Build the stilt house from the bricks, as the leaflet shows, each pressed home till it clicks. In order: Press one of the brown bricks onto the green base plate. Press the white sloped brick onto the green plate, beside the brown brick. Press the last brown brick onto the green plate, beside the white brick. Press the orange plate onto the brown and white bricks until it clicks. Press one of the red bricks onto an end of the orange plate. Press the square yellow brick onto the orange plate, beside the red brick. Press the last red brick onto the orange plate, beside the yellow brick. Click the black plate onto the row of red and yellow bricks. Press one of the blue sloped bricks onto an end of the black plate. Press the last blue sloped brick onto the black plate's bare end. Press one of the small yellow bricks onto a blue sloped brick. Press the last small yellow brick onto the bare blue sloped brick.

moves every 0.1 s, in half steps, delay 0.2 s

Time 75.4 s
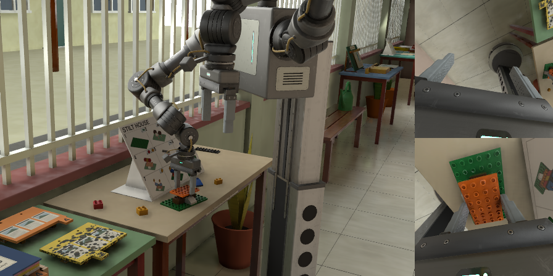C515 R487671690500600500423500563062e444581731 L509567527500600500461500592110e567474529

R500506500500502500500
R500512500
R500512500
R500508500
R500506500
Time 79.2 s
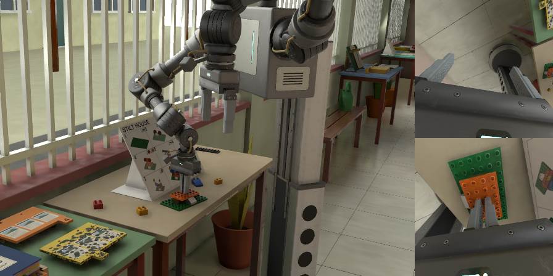C515 R487672690500600500423500564007e445582731 L509567527500600500461500592110e567474529

R498536501
R500534500
R496502500500500500500
hold
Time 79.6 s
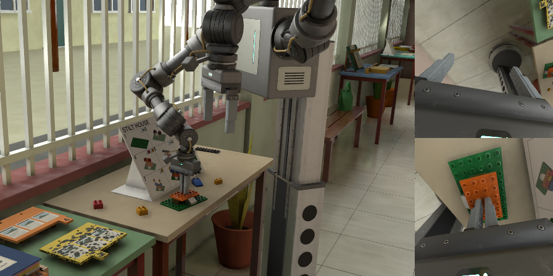C515 R487672690500600500423500564006e445582732 L510568527500600500461500592110e566474529

hold
hold
hold
R501478502
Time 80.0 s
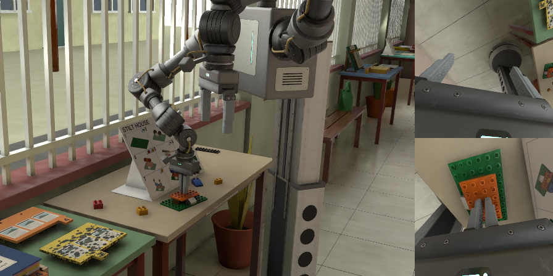C515 R487672690500600500423500564007e445582732 L509568527500600500461500592110e567474529

R496456500500502500540
R472444483500508500540e467452472
R449448469500514500540e458434465
R428468456500518500539e464440474
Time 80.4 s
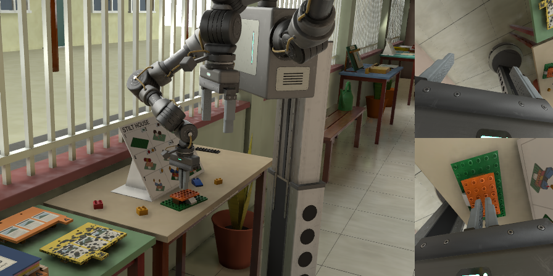C515 R486666689500600500424500565008e444580731 L509567527500600500461500592110e567474529

R417490449502520499500
R410498443502520499500
R412496443500520500500
R410496448498520501500
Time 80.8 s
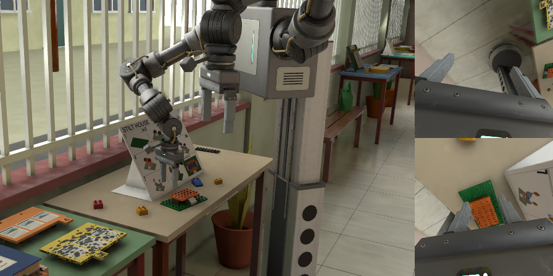C515 R471661680500600500433500574054e437569726 L509568527500600500461500592110e567473529

R406496454498520501500
R399500469500520500500
R398504483501520502500
R395508497499520503500
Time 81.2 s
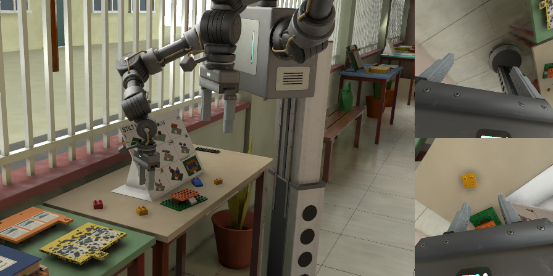C515 R449660669501600500446500584054e434563721 L509567527500600500461500592110e567473529

R396510505498518501500
R396514509500518500500
R400520508500520500500
R414526506501518502500
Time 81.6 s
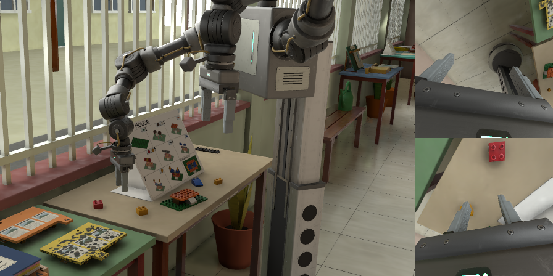C515 R429662669500600500457500590054e433562721 L509567527500600500461500592110e567473529

R431530506501514502500
R457530505501510502500
R479526502499506503500
R494518502498504501500
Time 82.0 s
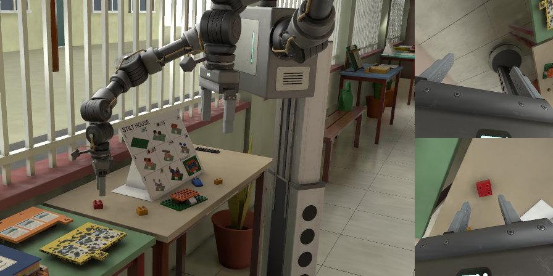C515 R412668670500600500468500595054e435563716 L509568527500600500461500592110e567473529

R499508503500502500500
hold
hold
hold
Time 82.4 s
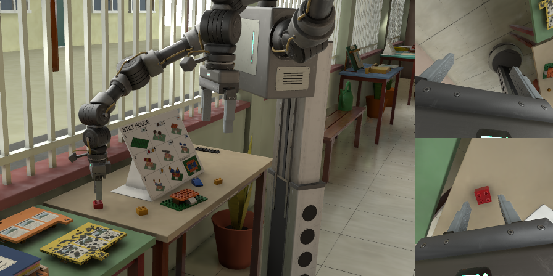C515 R411671670500600500470500595054e436565713 L509567527500600500461500592110e567473529

R499514498500498500500
R497528499500496500500
R499536498
R499534498
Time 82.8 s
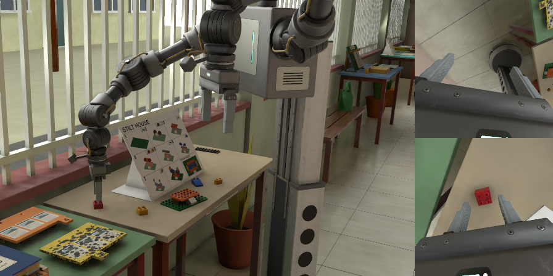C515 R411674670500600500469500595054e438567711 L509567527500600500461500592110e567473529

R500526500
R500514500
hold
R501504502
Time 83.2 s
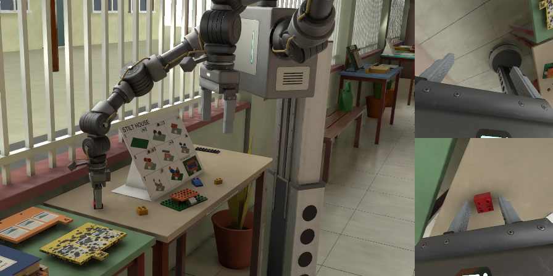C515 R410679670500600500468500595054e440570707 L509568527500600500461500592110e567473529

R500502500500500500460
R500500500500500500460
R500498500500500500460
R500500500500500500460
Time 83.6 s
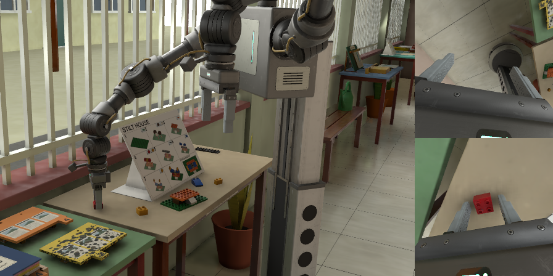C515 R411679670500600500468500595053e441571706 L509567527500600500461500592110e567473529

R500500500500500500462
hold
hold
hold
R503476501
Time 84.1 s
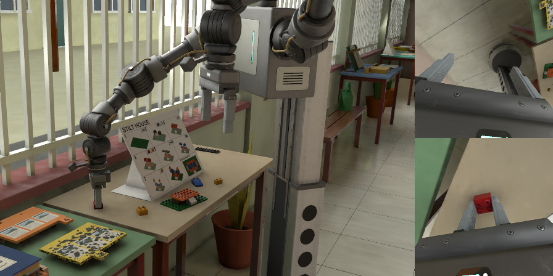C515 R411679670500600500468500595030e441571706 L509568527500600500461500592110e567473529

R508452499500498500500
R533434495500492500500
R563436492500484500500
R589454490500478500500
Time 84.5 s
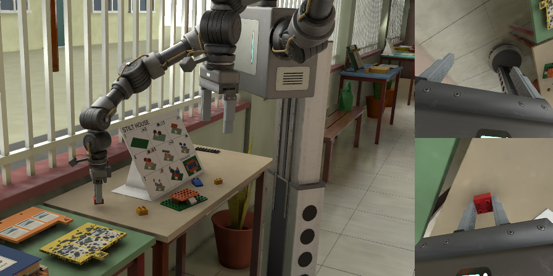C515 R412673670500600500467500594030e438567711 L509568527500600500461500592110e567473529

R602478487499478498500
R610494488499478498500
R609500493502478499500
R610502505502478499500
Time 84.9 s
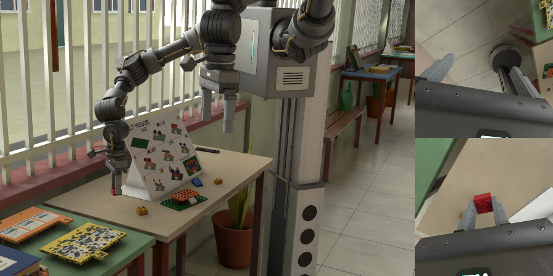C515 R433665667499600500452500588030e435564720 L509567527500600500461500592110e567473529

R608500517499478498500
R604496534499478498500
R601494543500478500500
R599492547500480500500
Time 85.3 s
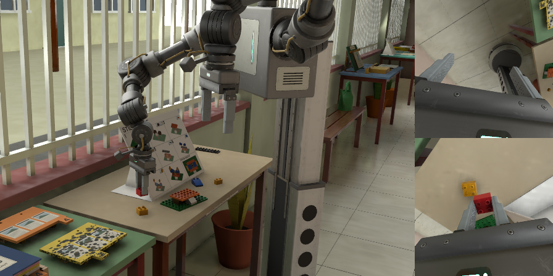C515 R453665669499600500440500580030e436567721 L509568527500600500461500592110e566473529

R595494548502480499500e509516507
R584500542502480499500e512520502
R571510536502482499500e515526500
R546520524499488498500e514522503
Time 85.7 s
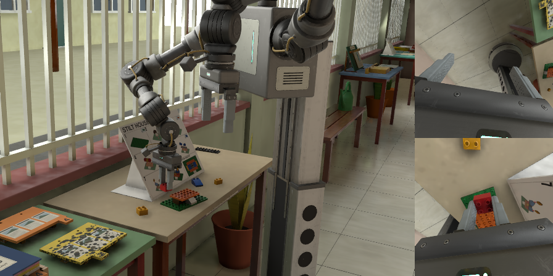C515 R475663680499600500427500569030e439572724 L509567527500600500461500592110e566473529

R525522514499492498500e511518506
R509518507
R503512503500498500500
hold
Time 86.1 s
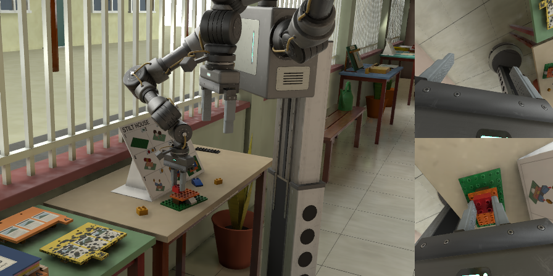C515 R482667683500600500423500564030e441576725 L509568527500600500461500592110e566473529

hold
R500500500
hold
hold
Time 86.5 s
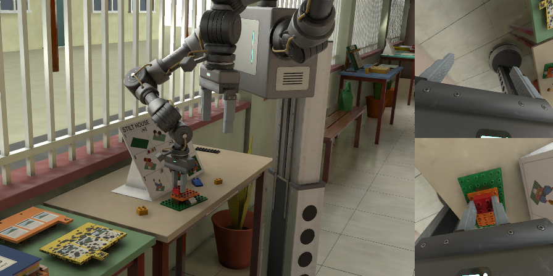C515 R482668684500600500423500564030e442577725 L509568527500600500461500592110e567473529

R500506500
R502510499
R502510499
R500508500
R500506500
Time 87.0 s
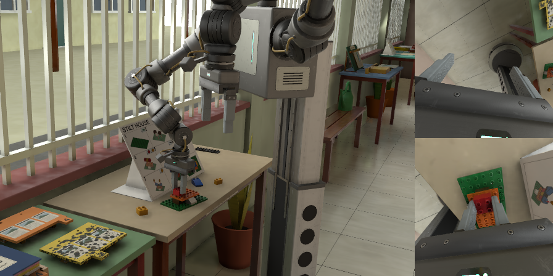C515 R482669684500600500423500564030e442578725 L509568527500600500461500592110e567473529

R500506500
R500510500
R500514500
R500518500
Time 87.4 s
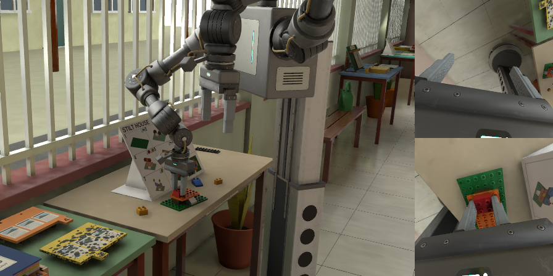C515 R482671683500600500423500564030e442578726 L509567527500600500461500592110e567473529

R500520500
R500522500
hold
R500514500
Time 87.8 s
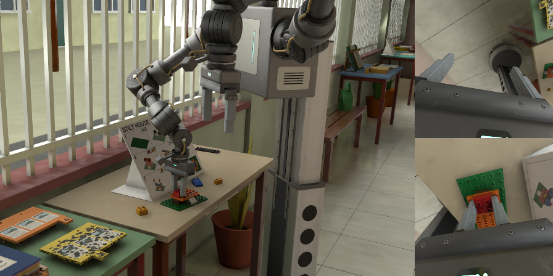C515 R482671683500600500423500563030e443578726 L510567527500600500461500592110e566473529

R500506500
R500504500
hold
hold
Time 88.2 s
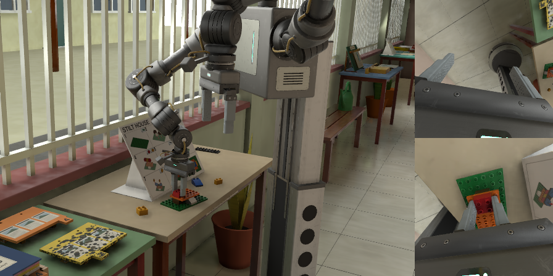C515 R482671683500600500423500564030e443579726 L509568527500600500461500592110e567474529

R501504502500500500516
hold
hold
hold
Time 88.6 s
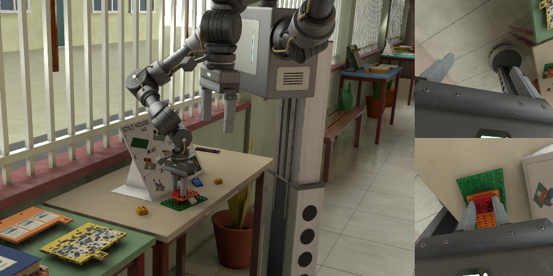C515 R482672684500600500423500564046e443579726 L509567527500600500461500592110e567473529

hold
hold
hold
R500478500
R496454495500502500508
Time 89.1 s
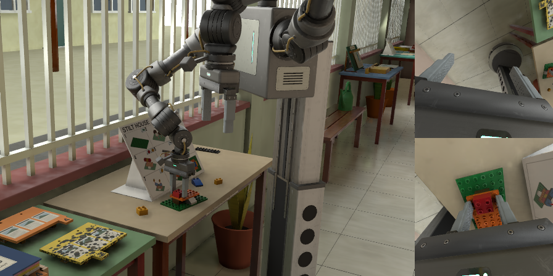C515 R482672684500600500423500564046e443579726 L509567527500600500461500592110e567473529

R471446477500512500500
R447458459500522500500e470448469
R429480447500526500500e472446464
R419500438500526500500e484462465
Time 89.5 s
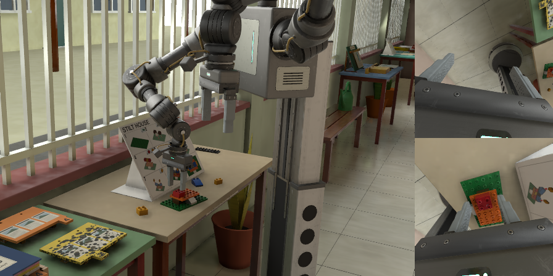C515 R479663681500600500427500568054e440575724 L509567527500600500461500592110e566473529

R416514437500528500500
R420518440500528500500
R432524448500524500500e509510475
R444528458500520500500e512516476
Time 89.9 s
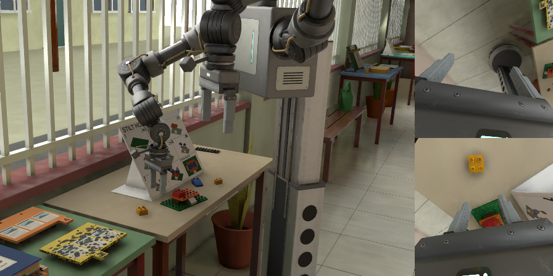C515 R462664668500600500441500581054e436567717 L509568527500600500461500592110e566473529

R465530473500514500500
R479526485499510503500
R493516494
hold
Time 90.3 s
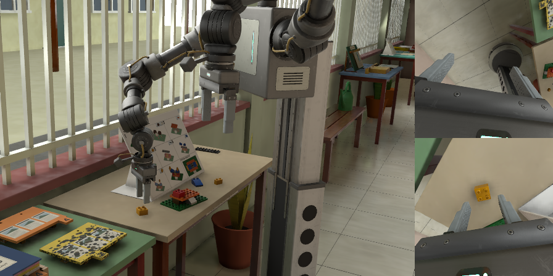C515 R451670660500600500453500588054e439570711 L509568527500600500461500592110e567473529

R501500502
hold
hold
R500516500
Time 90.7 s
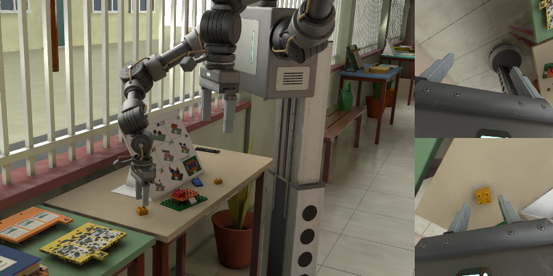C515 R451671660499600500453500588054e439570711 L509567527500600500461500592110e567473529

R500530500499496498500
R503536501
R500532500500498500500
R500526500
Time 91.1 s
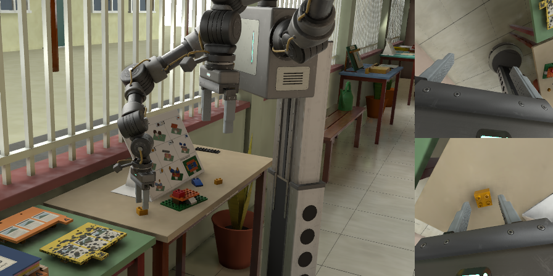C515 R451675660500600500452500588054e440572711 L509568527500600500461500592110e567473529

R500516500
R500508500
hold
hold
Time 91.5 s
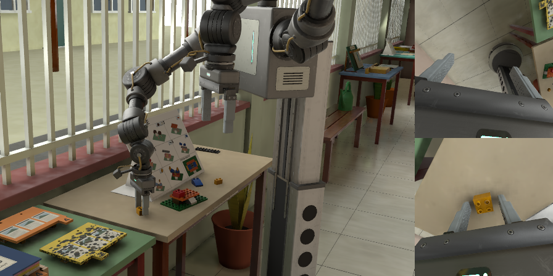C515 R451679660500600500452500588054e442575710 L509568527500600500461500592110e567473529

R500500500500500500460
R500500500500500500460
R500498500500500500460
R501498502500500500460
hold
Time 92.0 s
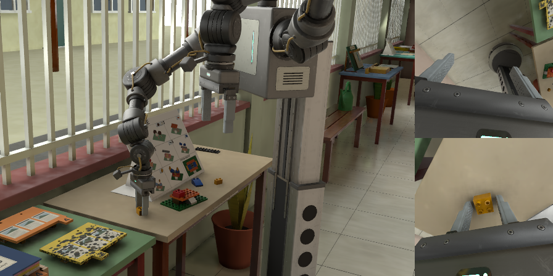C515 R451680660500600500452500588040e443575710 L509567527500600500461500592110e567473529

hold
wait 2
R501478502500498500500
R506456504500494500500
R522440517500490500500
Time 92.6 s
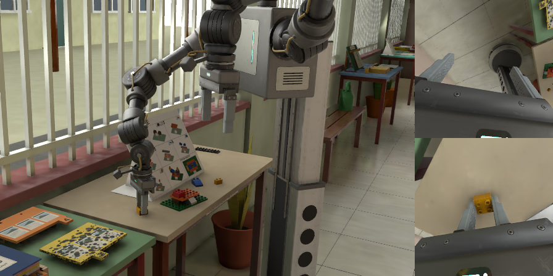C515 R451679660500600500452500588030e443575710 L509568527500600500461500592110e567473529

R542436535500484500500
R557446550500480500500
R568462557500480500500
R574476561502480499500
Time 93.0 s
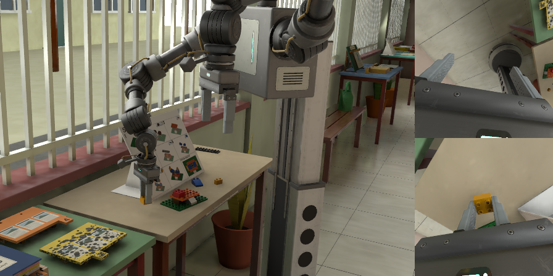C515 R457667665499600500444500583030e437569717 L509568527500600500461500592110e566473529

R575482563502480499500 L500500500
R575486563502482499500
R574490561499482498500e509512516
R567496555499484498500
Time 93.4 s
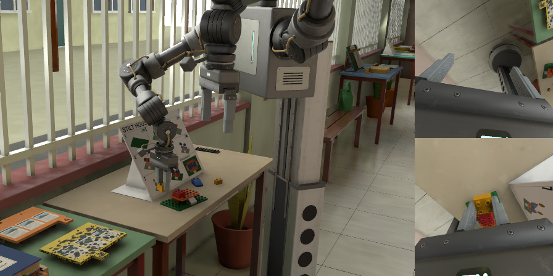C515 R470662676499600500434500575030e437570722 L509567527500600500461500592110e567473529

R555502547500486500500
R539512532502488499500
R523516519502492499500
R510516509500496500500
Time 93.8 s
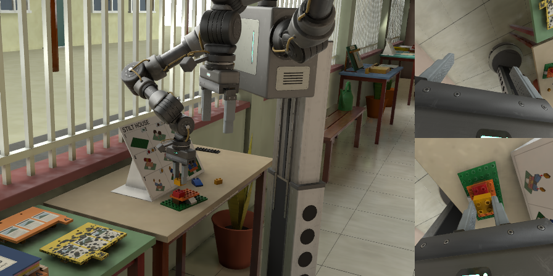C515 R485661688500600499425500566030e440574725 L509568527500600500461500592110e566473529

R503510503
hold
hold
hold
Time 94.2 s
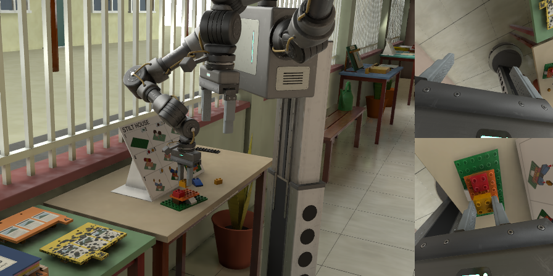C515 R487664690500600500423500564030e441576726 L509568527500600500461500592110e566473529

R500514500
R501528502500498500500
R500530500
R499522498
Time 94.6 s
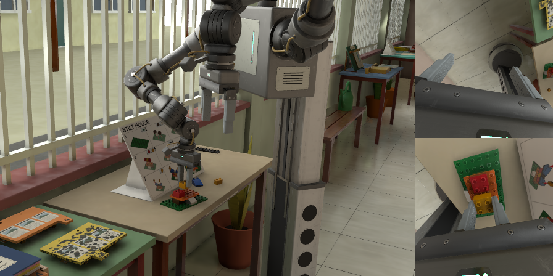C515 R487666690500600500423500564030e441576727 L509568527500600500461500592110e566473529

R499514498
R500508500
R500506500
R500506500
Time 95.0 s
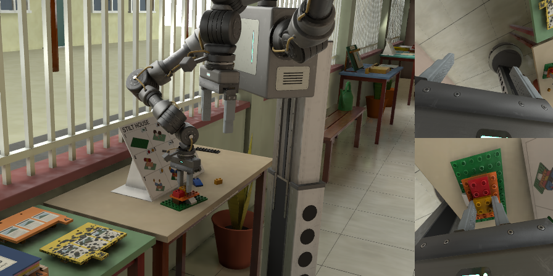C515 R487670690500600500423500563030e443579729 L509568527500600500461500592110e566473529

R500508500
R500514500
R500518500
R500520500
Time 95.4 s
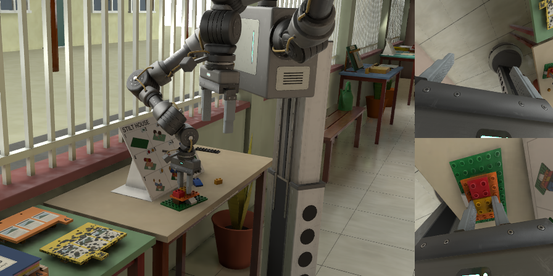C515 R487671689500600500423500563030e443580729 L509568527500600500461500592110e566473529

hold
hold
R500512500
R500504500
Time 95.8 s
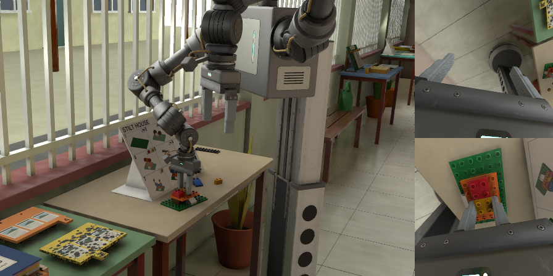C515 R487672689500600500422500563030e444580729 L510568527500600500461500592110e566473529

hold
hold
hold
hold
hold
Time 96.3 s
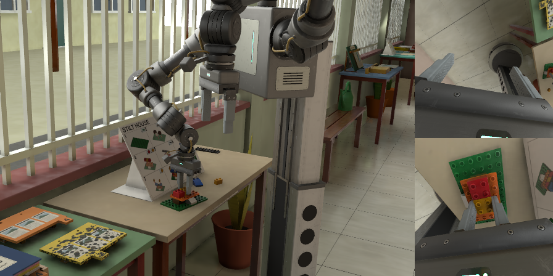C515 R487672689500600500423500563030e444580729 L509568527500600500461500592110e566473529

R500502500500500500516
hold
hold
R501502502
hold
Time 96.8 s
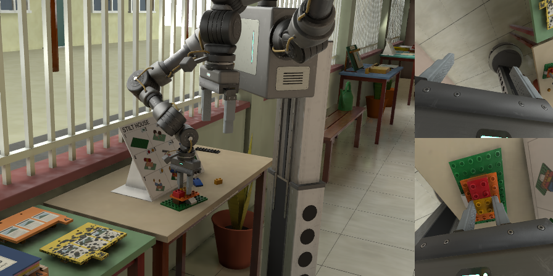C515 R487672689500600500423500563045e444580729 L509568527500600500461500592110e566473529

hold
hold
hold
R500476500
R502452506500500500508
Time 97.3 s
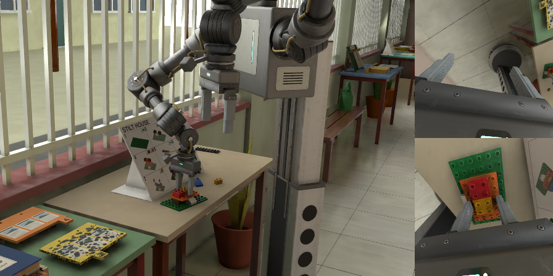C515 R487672690500600500423500563046e444580729 L509568527500600500461500592110e566473529

R512446536
R525458572500500500500
R534474596
R538488605e510504584
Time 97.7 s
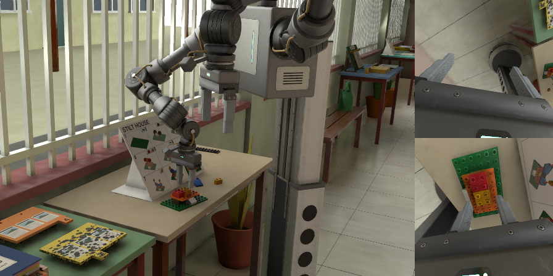C515 R488664692500600500423500563050e442577729 L509568527500600500461500592110e566473529

R539498607500498500500e521504606
R538502605
R537504597
R536504589
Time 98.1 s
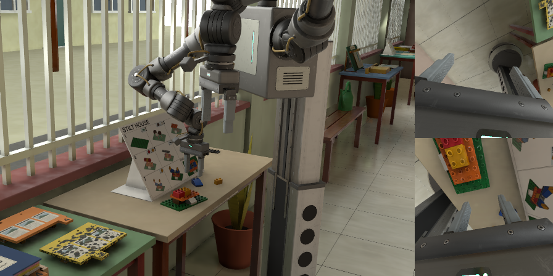C515 R497661716500600499422500563054e446577754 L509567527500600500461500592110e566473529

R534504585499498498500
R529504583
R528506586
R528506592498498501500
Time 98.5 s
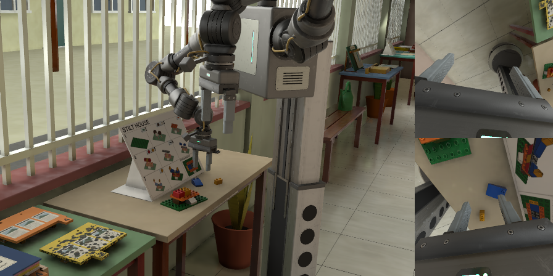C515 R503662732500600500422500562054e458574781 L509568527500600500461500592110e566473529

R529506598
R528506603499498503500
R528506603
R529506605498498501500
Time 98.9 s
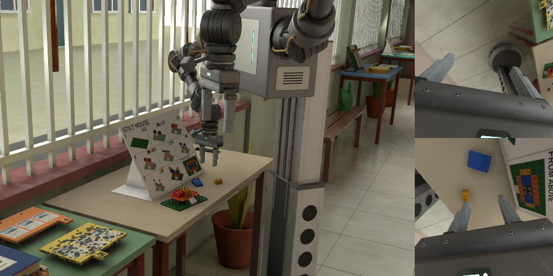C515 R511663755501600500421500561054e481558808 L509567527500600500461500592110e566473529

R528506607498498501500
R527506605498498501500
R525504606500498500500
R518502609
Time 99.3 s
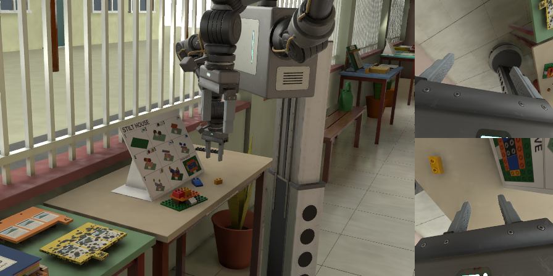C515 R516664774500600500420500560054e485551813 L509568527500600500461500592110e566473529

R505502608500498500500
R484500606
R461498602
R442498592
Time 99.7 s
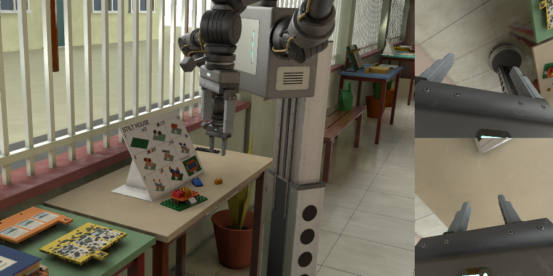C515 R519665799500600499419500559054e487542816 L509568527500600500461500592110e566473529

R428498585502498499500
R421498577
R417498572500498500500
R413500567
